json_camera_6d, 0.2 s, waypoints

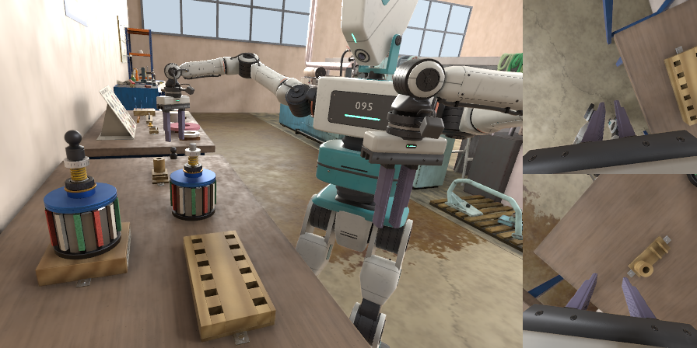R -356 -151 1245, -6 94 33, -56 24 -79, 58. L 240 88 578, -6 94 33, -100 -3 -10, 22. Base. Camera 419, 6 -94 -33
{"right": {"position": [-0.356, -0.151, 1.245], "rotation": [0.824, 0.227, -0.519, -0.564, 0.239, -0.790], "gripper": 0.058}, "left": {"position": [0.240, 0.088, 0.578], "rotation": [0.081, 0.338, -0.938, -0.995, -0.027, -0.096], "gripper": 0.022}, "base": [0.000, 0.000, 0.000]}

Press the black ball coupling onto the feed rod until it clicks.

{"right": {"position": [-0.380, -0.154, 1.301], "rotation": [0.822, 0.238, -0.517, -0.566, 0.241, -0.789], "gripper": 0.058}, "left": {"position": [0.240, 0.088, 0.578], "rotation": [0.081, 0.338, -0.938, -0.995, -0.025, -0.095], "gripper": 0.022}, "base": [0.000, 0.000, 0.000]}
